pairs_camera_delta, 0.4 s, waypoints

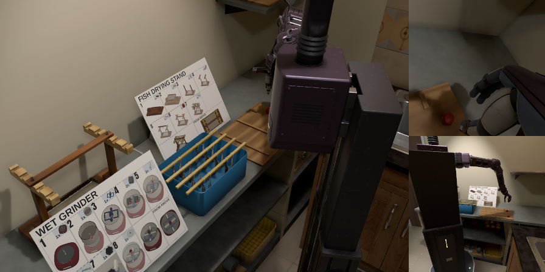R 278 -205 1833, -2 80 60, 16 -59 79, 33, tips 13 16 105, 20 63 106, 5 62 106, -8 34 55, -18 33 50. Base. Camera 1079, 1 -80 -60

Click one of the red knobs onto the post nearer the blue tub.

position x=+19 y=+4 z=+23 rotation rx=+0.3 ry=+1.2 rz=+0.0 grip=+1 thumb thumb_x=+0 thumb_y=+0 thumb_z=+0 index index_x=+0 index_y=+0 index_z=+0 middle middle_x=+0 middle_y=+0 middle_z=+0 ring ring_x=+0 ring_y=+1 ring_z=+0 little little_x=+0 little_y=+0 little_z=+0 | base forward=+0 left=+0 turn_left=+0.0
